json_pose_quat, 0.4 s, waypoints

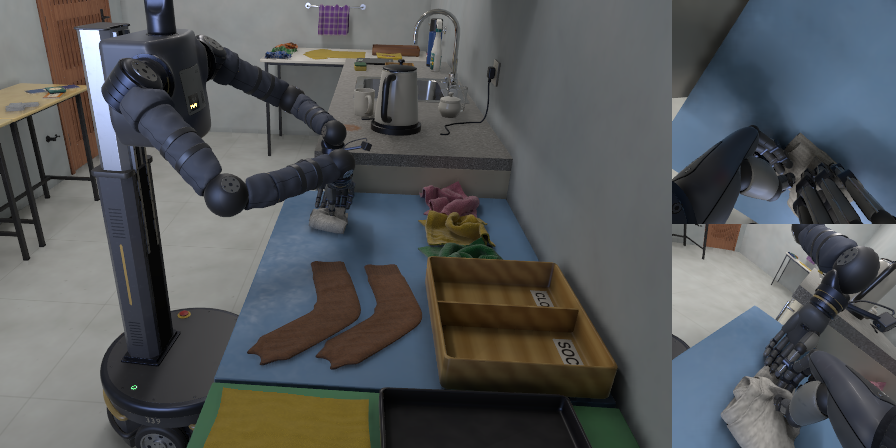R 495 4 39, -7 9 -99, -7 99 9, 5, tips 16 39 123, 21 60 125, 4 59 125, -13 56 122, -27 57 109. L 480 50 28, -10 -85 -52, -10 -51 85, 4, tips 15 -37 125, 21 -56 125, 4 -56 125, -13 -58 122, -27 -59 110. Base. Camera 698 -1381 670, -12 89 -43, 99 15 2
{"right": {"position": [0.495, 0.004, 0.039], "rotation": [0.035, 0.036, -0.998, -0.045], "gripper": 0.005, "thumb": [0.016, 0.039, 0.123], "index": [0.021, 0.060, 0.125], "middle": [0.004, 0.059, 0.125], "ring": [-0.013, 0.056, 0.122], "little": [-0.027, 0.057, 0.109]}, "left": {"position": [0.480, 0.050, 0.028], "rotation": [0.490, 0.869, -0.066, -0.018], "gripper": 0.004, "thumb": [0.015, -0.037, 0.125], "index": [0.021, -0.056, 0.125], "middle": [0.004, -0.056, 0.125], "ring": [-0.013, -0.058, 0.122], "little": [-0.027, -0.059, 0.110]}, "base": [0.000, 0.000, 0.000]}

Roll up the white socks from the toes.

{"right": {"position": [0.496, -0.006, 0.043], "rotation": [0.025, 0.028, -0.999, 0.003], "gripper": 0.000, "thumb": [0.017, 0.049, 0.119], "index": [0.020, 0.051, 0.122], "middle": [0.005, 0.055, 0.123], "ring": [-0.013, 0.055, 0.122]}, "left": {"position": [0.479, 0.050, 0.026], "rotation": [0.491, 0.868, -0.066, -0.019], "gripper": 0.007, "thumb": [0.015, -0.036, 0.125], "middle": [0.004, -0.062, 0.127]}}
